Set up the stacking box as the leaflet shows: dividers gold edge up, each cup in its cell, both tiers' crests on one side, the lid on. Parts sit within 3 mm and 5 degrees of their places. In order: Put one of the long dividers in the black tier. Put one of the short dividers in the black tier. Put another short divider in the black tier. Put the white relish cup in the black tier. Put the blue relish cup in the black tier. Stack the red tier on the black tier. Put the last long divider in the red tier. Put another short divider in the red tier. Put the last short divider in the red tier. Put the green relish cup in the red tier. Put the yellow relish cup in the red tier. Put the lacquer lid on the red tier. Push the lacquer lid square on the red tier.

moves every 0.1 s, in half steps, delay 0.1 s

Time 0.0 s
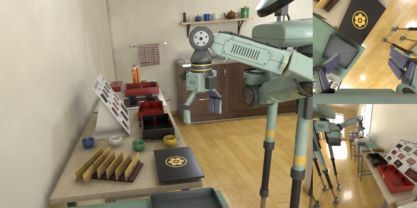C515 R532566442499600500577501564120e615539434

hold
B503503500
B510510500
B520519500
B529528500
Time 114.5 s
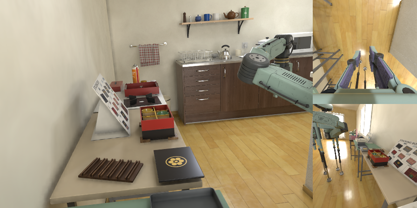C515 R648581550500600500600500510024e587537485

B478518470
B484513478
B490508486
B496504493
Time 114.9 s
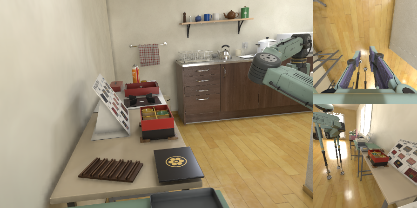C515 R660581541500600500600500501024e595537481

hold
hold
hold
hold
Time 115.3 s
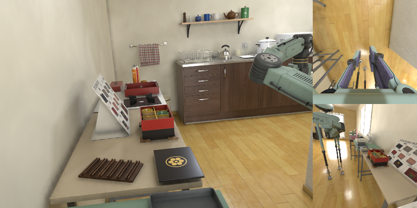C515 R661581541500600500600500501024e596537481

R484502494
R465506485501500504500
R442508477500500510500e473494468
R429508472500500517500e471488462
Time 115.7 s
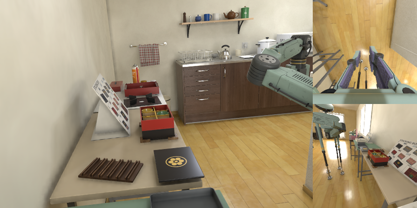C515 R656582539498600500600502501024e593538479

R413510466498498526500e472482456
R404512460497498531500e474476452
R403514458499498533500e476478451
R399514456497498534500e476478448
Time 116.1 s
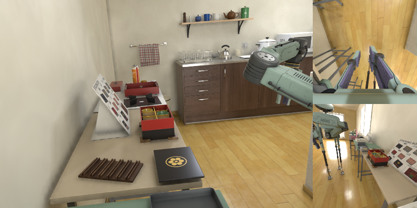C515 R637585531479598500598521502024e587534470

R399512453497498534500e479478449
R401512452497498534500e481478448
R402512451498500536500e482480447
R402512451498500536500e485482447
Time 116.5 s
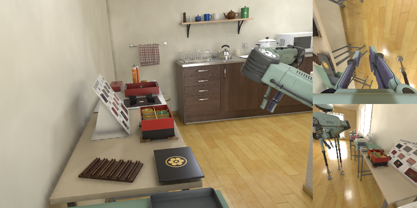C515 R616587522456590498590544503024e582530458

R403512448498498536500e485482444
R406512446499498533500e491482445
R407512443497498534500e490482444
R408512442497498534500e482504449
